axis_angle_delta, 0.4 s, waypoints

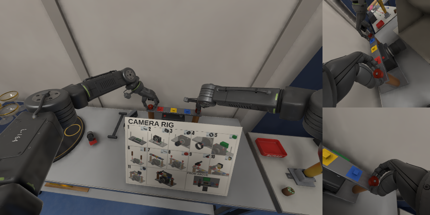R 626 -128 949, 0 0 -100, 98 -18 0, 25, tips 10 21 104, 21 59 105, 5 58 105, -8 33 50, -18 34 45. L 627 122 950, 0 0 -100, -18 98 0, 27, tips 12 -21 104, 20 -60 105, 4 -60 104, -8 -34 50, -18 -34 45. Base. Camera 137 9 1428, 71 8 -70, 11 -99 0

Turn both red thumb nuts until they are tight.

right position: 0.0 0.0 0.0; rotation: -0.18 -0.98 -0.06 0.1; gripper: 3.4; thumb: 0.2 -0.5 0.0; index: -0.1 0.3 0.0; middle: 0.0 0.4 0.0; ring: 0.0 0.1 0.3; little: 0.1 -0.1 0.2
left position: 0.1 0.0 0.0; rotation: 0.61 -0.05 -0.79 0.1; gripper: 3.2; thumb: 0.1 0.4 0.0; index: 0.0 -0.2 0.0; middle: 0.1 -0.1 0.0; ring: 0.0 0.0 0.3; little: 0.0 0.0 0.1
